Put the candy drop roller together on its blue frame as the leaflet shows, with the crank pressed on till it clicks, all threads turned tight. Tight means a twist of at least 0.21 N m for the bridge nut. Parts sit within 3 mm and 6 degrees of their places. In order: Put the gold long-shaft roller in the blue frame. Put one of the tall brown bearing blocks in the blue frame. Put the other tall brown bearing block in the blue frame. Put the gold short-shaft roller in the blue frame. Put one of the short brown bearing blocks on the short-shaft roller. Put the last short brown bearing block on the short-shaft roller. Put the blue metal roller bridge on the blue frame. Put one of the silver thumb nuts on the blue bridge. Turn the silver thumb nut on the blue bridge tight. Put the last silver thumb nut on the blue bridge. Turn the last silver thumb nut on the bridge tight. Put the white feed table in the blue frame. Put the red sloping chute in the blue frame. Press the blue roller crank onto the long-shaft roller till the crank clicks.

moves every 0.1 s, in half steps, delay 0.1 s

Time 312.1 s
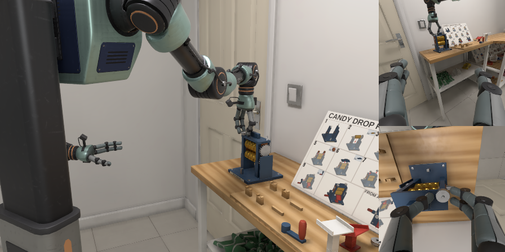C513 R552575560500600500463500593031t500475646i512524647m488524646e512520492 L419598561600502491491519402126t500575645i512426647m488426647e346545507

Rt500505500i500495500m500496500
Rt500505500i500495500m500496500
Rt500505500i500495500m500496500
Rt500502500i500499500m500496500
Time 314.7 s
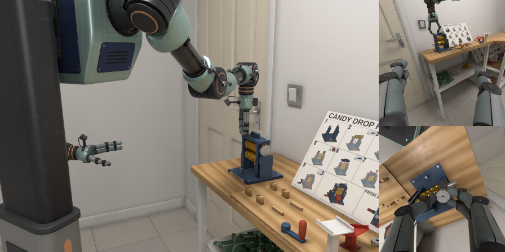C513 R552576560499600500507501600018t500482645i512518646m488516646e512520492 L419598561600502491491519402126t500575645i512426647m488426647e346545507

R502496498500518500500
R502498498500528500500
R502498498500534500500
R502496496500534500500
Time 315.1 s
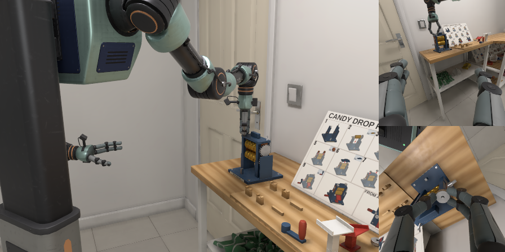C513 R552576560500600500521500598017t500482645i512517646m488517646e512520491 L419598561600502491491519402126t500575645i512426647m488426647e346545507

R502496496500530500500i500487496m500486495
R504498496500522500500
R504498496500516500500
R504498496500514500500
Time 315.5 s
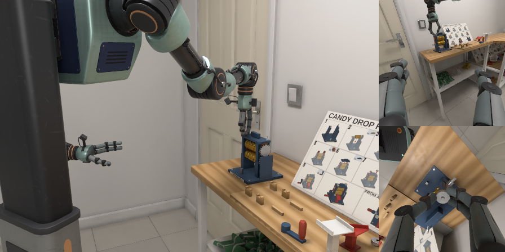C513 R551576560499600500540500592018t500482645i512516646m488518646e512520492 L419598561600502491491519402126t500575645i512426647m488426647e346545507

R500498496500496500500
hold
hold
hold
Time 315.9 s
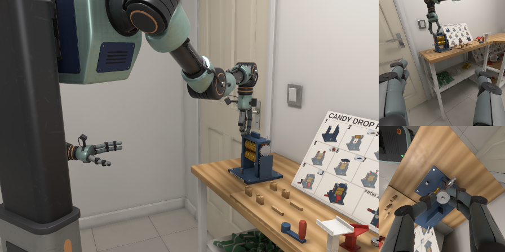C513 R551576560499600500540500592018t500482645i512516646m488518646e511521491 L419598561600502491491519402126t500575645i512426647m488426647e346545507

hold
Rt500510496i500494497m500492497
Rt500499500i500499500m500499500
Rt500498500i500501500m500501500
Rt500497500i500503500m500502500
Rt500497500i500504500m500504500
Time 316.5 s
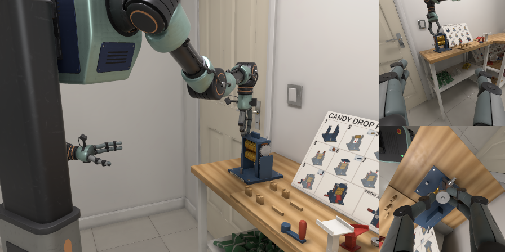C513 R551575560499600500540500592022t500480645i512517647m488520646e511521491 L419598561600502491491519402126t500575645i512426647m488426647e346545507

Rt500496500i500506500m500505500
Ri500506500
Ri500503500m500501500
Rt500499500
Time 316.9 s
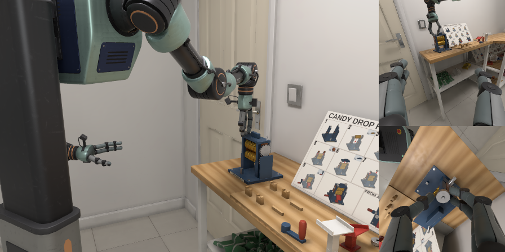C513 R552576560499600500540501591031t500476645i512523647m488524646e511521491 L419598561600502491491519402126t500575645i512426647m488426647e346545507

hold
R500488498
R500470496
R506452488t500498500i500502500m500502500
R511444472500498500500
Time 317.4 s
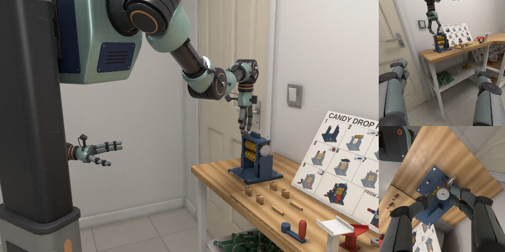C513 R552571560499600500540500591031t500475645i512524647m488524646e512520491 L419598561600502491491519402126t500575645i512426647m488426647e346545507

R522452445500496500500t500498500
R535478417500494500500
R546502398500494500500
R551520386500494500500
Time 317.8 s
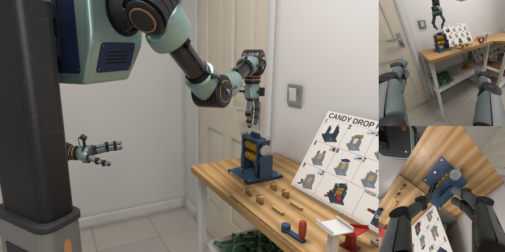C513 R558564547500600500537500593035t500473646i512526647m488525646e515526484 L419598561600502491491519402126t500575645i512426647m488426647e346545507

R551530386500494502500
R549532388498494502500
R549532386498494500500
R549532386500492500500
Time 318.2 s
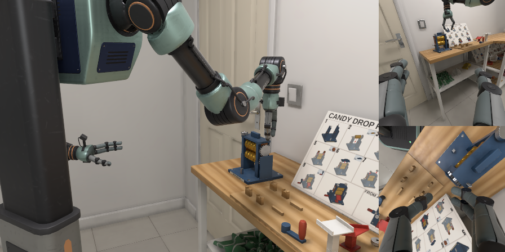C513 R569571522499600500533500594035t500473646i512526647m488526646e523533463 L420598561600502491491519402126t500575645i512426647m488426647e346545507

R547530388500492500500
R549530386500494500500
R549530388500494500500
R547530388500492500500
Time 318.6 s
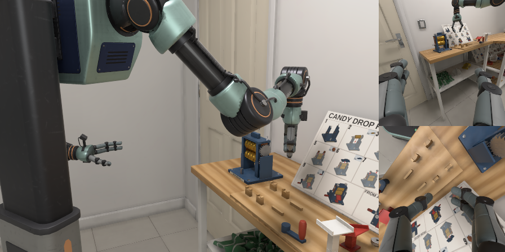C513 R580578498500600500528500596035t500473646i512526647m488526646e532533438 L420598561600502491491519402126t500575645i512426647m488426647e346545507

R547530388500492500500
R549530386500494500500
R549530388500494500500
R547530388500494500500
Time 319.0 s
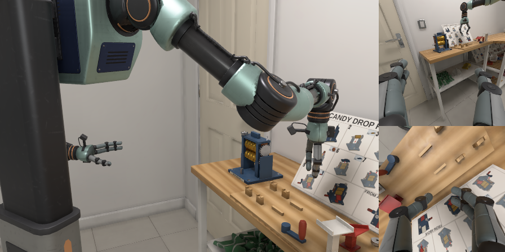C513 R592585474499600500523500597035t500473646i512526647m488526646e538523416 L420598561600502491491519402126t500575645i512426647m488426647e346545507

R547530388500494498500
R548530390500492498500
R548528390500492500500
R544528396500494500500
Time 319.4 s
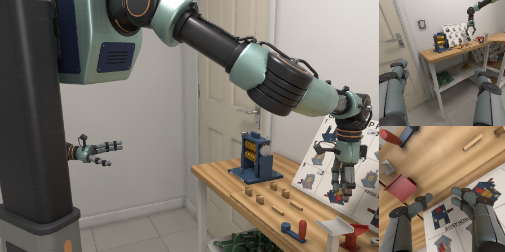C513 R603592450500600500517500599035t500473646i512526647m488526646e541513404 L420598561600502491491519402126t500575645i512426647m488426647e346545507

R538526406500494498500
R531526421
R524524441500498498500
R516524461500498500500
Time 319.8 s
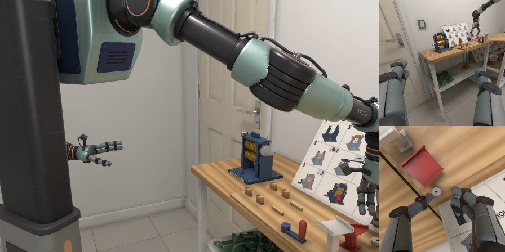C513 R611598431500600500514500599035t500473646i512526647m488526646e542510403 L420598561600502491491519402126t500575645i512426647m488426647e346545508

R507516480
R502506490
R498500496
hold
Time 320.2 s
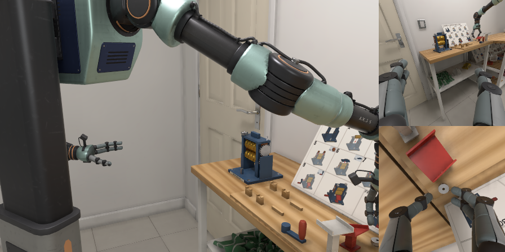C513 R613602427500600500513500599035t500473646i512526647m488526646e542513407 L420598561600502491491519402126t500575645i512426647m488426647e346545507

hold
hold
hold
R496496502
hold
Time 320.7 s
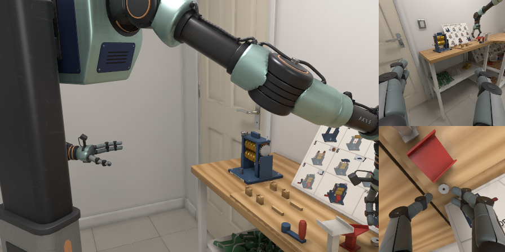C513 R613602427500600500513500599035t500473646i512526647m488526646e542513407 L420598561600502491491519402126t500575645i512426647m488426647e346545507

hold
hold
R498512500500498498500
R498528502
R498534502
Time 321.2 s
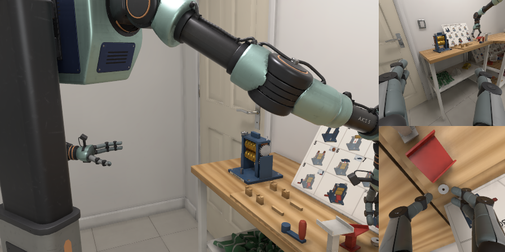C513 R613602427500600500513500599035t500473646i512526647m488526646e542513407 L420598561600502491491519402126t500575645i512426647m488426647e346545507

R498534502
R498530500
R498520500
R498508500
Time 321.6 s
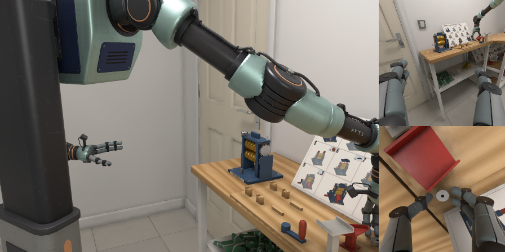C513 R613610428500600500512500599035t500473646i512526647m488526646e542518415 L420598561600502491491519402126t500575645i512426647m488426647e346545507

hold
R498498498
Rt500504500i500495500m500496500
Rt500505500m500490500
Rt500505500i500495500m500496500
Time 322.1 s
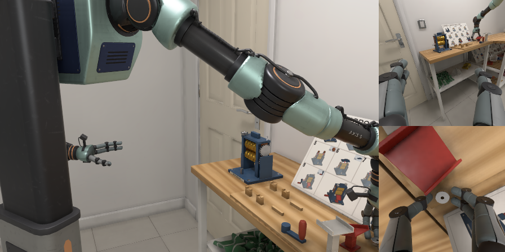C513 R613612428500600500512500599034t500474646i512525647m488525646e542519416 L420598561600502491491519402126t500575645i512426647m488426647e346545507

Rt500505500i500495500m500495500
Rt500505500i500495500m500497500
Rt500505498i500496499m500496499
Rt500515494i500489496m500488496
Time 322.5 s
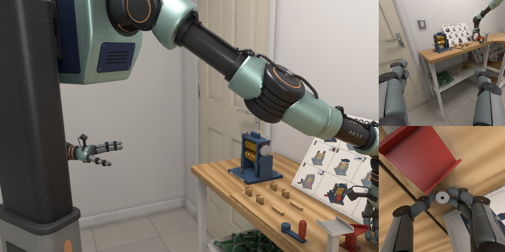C513 R613612428500600500512500599023t500479646i512519647m488519647e542518416 L420598561600502491491519402126t500575645i512426647m488426647e346545507

Rt500518492i500487495m500485494
Rt500516494i500489496m500486495
Rt500516493i500488495m500485494
Rt500517493m500484494
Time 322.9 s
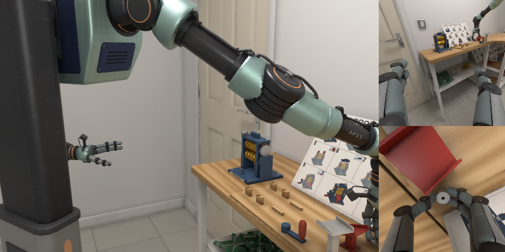C513 R613612428500600500512500599018t500482644i512517646m488518646e542519416 L420598561600502491491519402126t500575645i512426647m488426647e346545507

hold
hold
R494482512
R491466530
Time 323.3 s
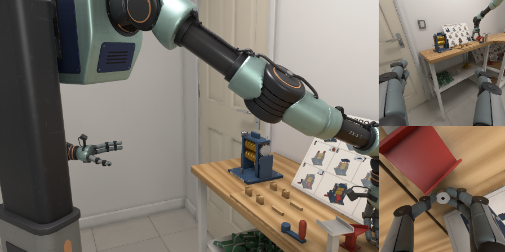C513 R613612428500600500512500599018t500482645i512516645m488518646e542519416 L420598561600502491491519402126t500575645i512426647m488426647e346545507

R488460553
R483460573
R480458589
R480458597
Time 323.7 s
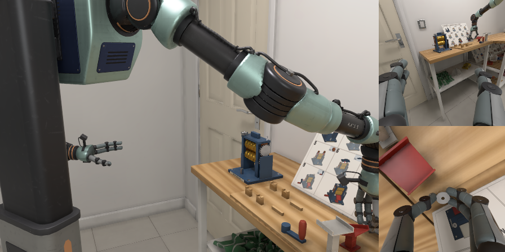C513 R611605439501600500512500599018t500482645i512516645m488518646e541518412 L420598560600502491491519402126t500575645i512426647m488426647e346545507

R480458603
R480460599
R476460597
R474458599
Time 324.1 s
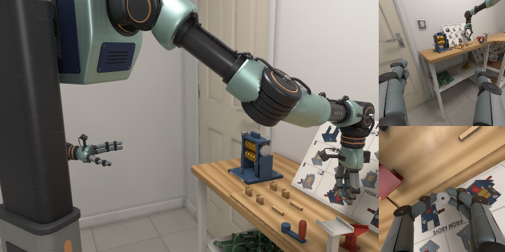C513 R607596460501600500512500599018t500482645i512516645m488518646e541521418 L420598561600502491491519402126t500575645i512426647m488426647e346545507

R472458597
R468458595
R464458598
R462458596
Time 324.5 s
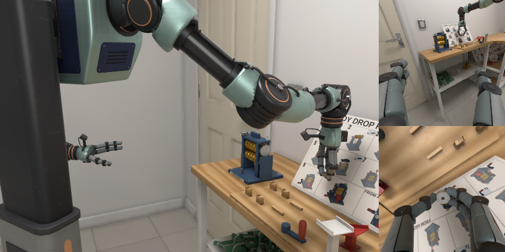C513 R601588482501600500512500599018t500482645i512516645m488518646e539525431 L420598561600502491491519402126t500575645i512426647m488426647e346545507

R460460592
R456458592
R452458592
R450458590500502500500
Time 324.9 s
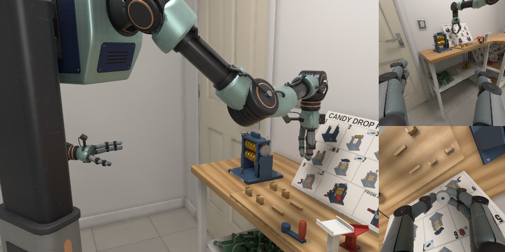C513 R593580500501600500512500599018t500482645i512516645m488518646e536528446 L420598561600502491491519402126t500575645i512426647m488426647e346545507

R446460588
R443460586
R445462584
R447464584i500490496m500483493
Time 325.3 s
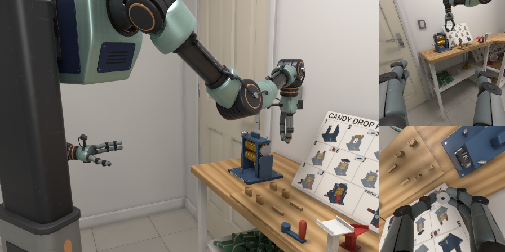C513 R581571522501600500513500599018t500482645i512516645m488518646e530529463 L420598561600502491491519402126t500575645i512426647m488426647e346545507

R453480572
R460498562
R475518537
R489526516
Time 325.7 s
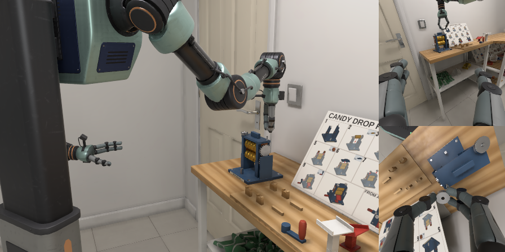C513 R570567539500600500513500599018t500482645i512516645m488518646e523526477 L419598561600502491491519402126t500575645i512426647m488426647e346545507

R496518500t500517492i500489496
hold
hold
Rt500518492
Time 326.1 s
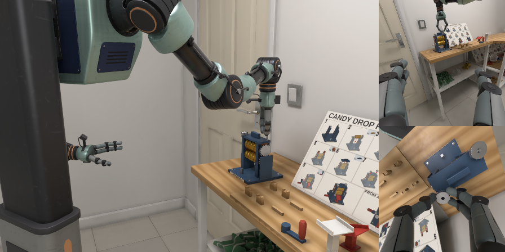C513 R569571541500600500513500599018t500482644i512516645m488518646e522526478 L420598561600502491491519402126t500575645i512426647m488426647e346545507

hold
Ri500488496m500482493
hold
R500500496
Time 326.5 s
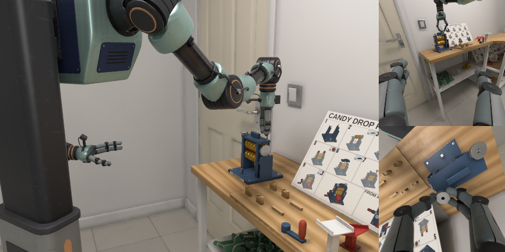C513 R569571541501600500513500599018t500482644i512516645m488518646e522526478 L419598561600502491491519402126t500575645i512426647m488426647e346545507

hold
R500498496
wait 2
R500498498
R504498496
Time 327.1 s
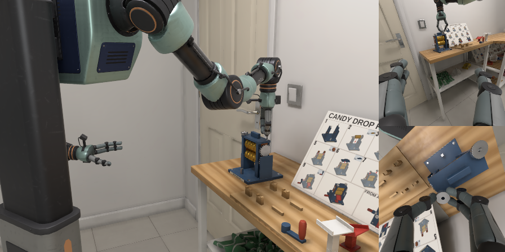C513 R569571541500600500513500599018t500482644i512516646m488518646e522526478 L420598561600502491491519402126t500575645i512426647m488426647e346545507

R506500496500502498500
R502504498
R498508498
R498508498
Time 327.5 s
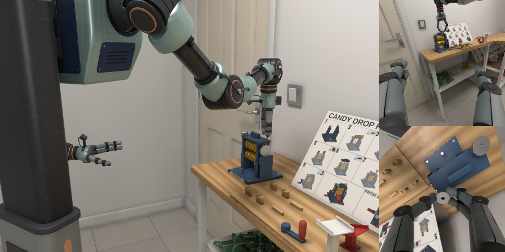C513 R570572541501600500514500599018t500482644i512516646m488518646e522526478 L420598561600502491491519402126t500575645i512426647m488426647e346545507

R500506498
R500506498
R500506498i500489496
R498508496
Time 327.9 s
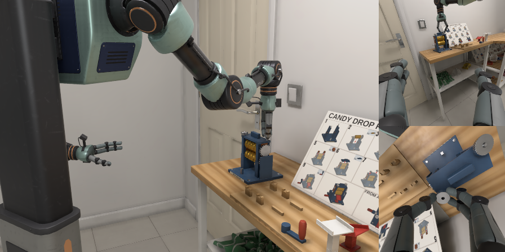C513 R570573541501600500514500599018t500482644i512516646m488518646e522526478 L420598561600502491491519402126t500575645i512426647m488426647e346545507

hold
R500500498
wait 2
R502500498
R502502498500508502500
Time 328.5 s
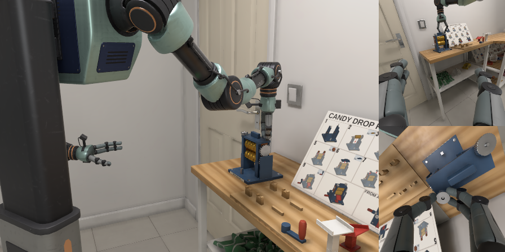C513 R570575541501600500514500599018t500482644i512516646m488518646e521526478 L419598561600502491491519402126t500575645i512426647m488426647e346545507

R500502498500546502500
R500502498500586500500
R500502498500606500500
R500502498500610500500
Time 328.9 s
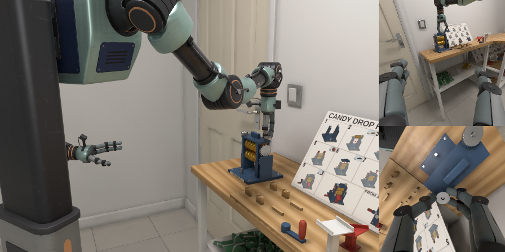C513 R570575541501600500545500589018t500482644i512516646m488518646e522526478 L419598561600502491491519402126t500575645i512426647m488426647e346545507

R500502498500610500500
R500502496500610500500
R500502496500608500500
R500502496500602500500t500513495i500492498m500486495
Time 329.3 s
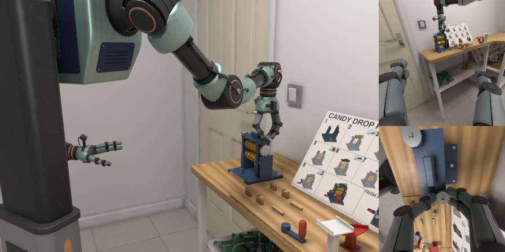C513 R569575541501600500593499537018t500482644i512516646m488518646e522526478 L419598561600502491491519402126t500575645i512426647m488426647e346545507

R500502496500564500500t500505498i500497499m500495498
R500502496500524500500t500499500i500501500m500501500
Rt500498500i500502500m500502500
Ri500502500m500502500
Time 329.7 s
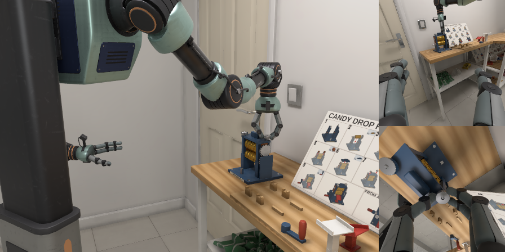C513 R570575542501600500598499480020t500481645i512517646m488518646e522526478 L419598561600502491491519402126t500575645i512426647m488426647e346545507

hold
R498498496
R498476496
R498458496500494500500t500498501i500502501m500498501
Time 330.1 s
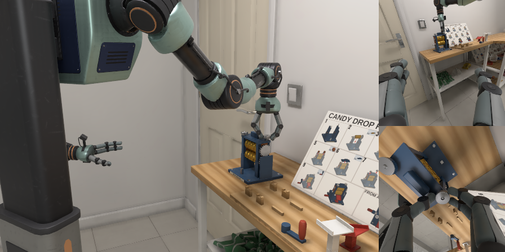C513 R570575541501600499598499480023t500479645i512519646m488520646e521526478 L420598561600502491491519402126t500575645i512426647m488426647e346545507

R498466496502456500500m500497501
R498488496500414502500m500496501
R498498496498394500500m500495500
R500498496500394500500t500506499i500495499m500496499
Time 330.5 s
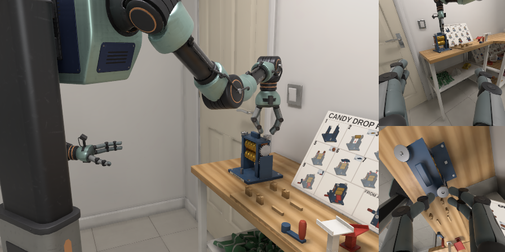C513 R569570541500600500599500513025t500478646i512521647m488518647e522526478 L419598561600502491491519402126t500575645i512426647m488426647e346545507

R500500496500392500500t500519493i500485495m500487495
R502500496500392500500t500505500i500495500m500498500
R502498496500392500500t500502501i500497501
R502498496498394500500t500503500i500497500m500497500
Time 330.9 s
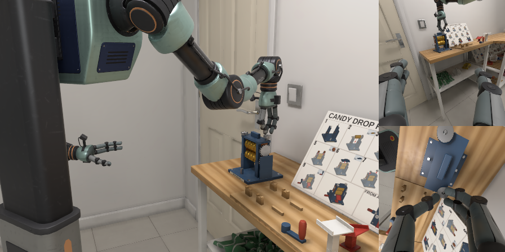C513 R569570541501600500560500580004t500490642i512512644m488509644e522526478 L420598561600502491491519402126t500575645i512426647m488426647e346545507

R502498498498394500500t500499501i500500501m500502501
R500498498500392500500
R502498498500390500500
R502498498500390500500t500498501
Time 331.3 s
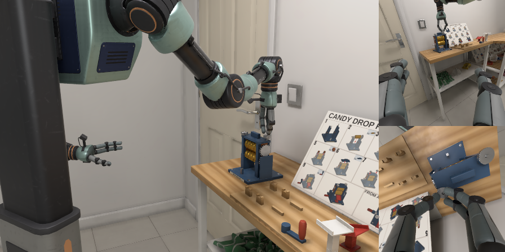C513 R570570541501600500484500599007t500487644i512512646m488511646e523525478 L420598561600502491491519402126t500575645i512426647m488426647e346545507

R502498500500392500500
R500498500500392500500
R500498500500394500500
R500498500500390500500
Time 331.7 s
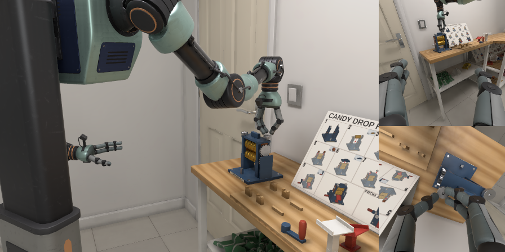C513 R570570541500600500418500557010t500486645i512513647m488513647e523525478 L420598561600502491491519402126t500575645i512426647m488426647e346545507

R500498500500390500500
R500500500500400500500
R500506500500440500500
R498512498500486498500
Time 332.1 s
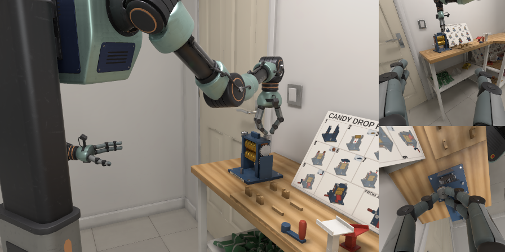C513 R571570541500600500402500481010t500486645i512513647m488513647e523525478 L420598561600502491491519402126t500575645i512426647m488426647e346545507

R498508496500542498500
R498506496500588500500
R500506496500608500500
R500506496500612500500i500502501m500501501
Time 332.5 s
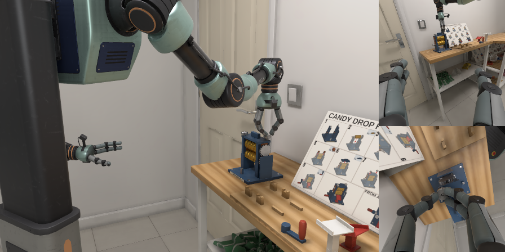C513 R570571541501600500400501504010t500486645i512512646m488513646e523525478 L419598561600502491491519402126t500575645i512426647m488426647e346545507

R500506496500612500500i500503501m500501501
R500506496500614500500
R500506496500614500500m500502501
R500506496500612500500i500503501
